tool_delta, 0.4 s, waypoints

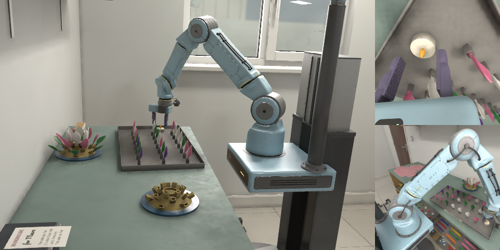R -88 460 1672, 0 100 1, 93 0 -37, 50. Base. Camera 508, 1 27 96, 100 -4 0

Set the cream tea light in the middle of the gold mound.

R500497519 B500500500
